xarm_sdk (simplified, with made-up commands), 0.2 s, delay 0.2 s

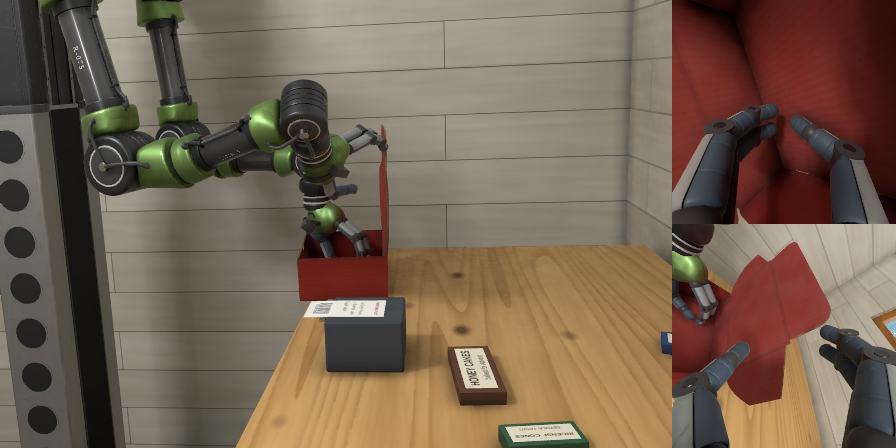R 555 -127 1031, 48 85 -21, 52 -8 85, 77, tips 0 -48 145, 12 47 146, -12 47 146. L 518 49 806, 59 -27 -76, -69 32 -65, 13, tips 0 15 145, 12 -15 146, -12 -14 146. Base. Camera 673 -1435 1187, -13 97 -19, 99 12 -4
right.set_servo_cartesian([554.8, -126.6, 1031.1, 104.1, -29.1, 143.7])
right.set_gripper_position(522)
right.move_thumb(0.0, -47.6, 145.0)
right.move_index(11.5, 46.9, 146.4)
right.move_middle(-11.5, 47.0, 146.3)
left.set_servo_cartesian([517.5, 48.9, 806.3, -139.3, 0.3, -114.6])
left.set_gripper_position(86)
left.move_thumb(0.0, 15.3, 145.3)
left.move_index(11.5, -14.6, 146.5)
left.move_middle(-11.5, -14.3, 146.4)
base.move(0.0, 0.0, 0.0)

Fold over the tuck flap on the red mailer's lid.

right.set_servo_cartesian([569.4, -115.4, 1044.5, 101.9, -39.5, 142.8])
right.set_gripper_position(532)
right.move_thumb(0.0, -48.2, 144.9)
right.move_index(11.5, 46.9, 146.3)
right.move_middle(-11.5, 47.0, 146.2)
left.set_servo_cartesian([513.5, 49.0, 794.6, -140.1, 0.0, -114.8])
left.set_gripper_position(286)
left.move_thumb(0.0, 45.4, 150.3)
left.move_index(11.5, -14.3, 146.7)
left.move_middle(-11.5, -14.3, 146.5)
base.move(0.0, -0.1, 0.0)
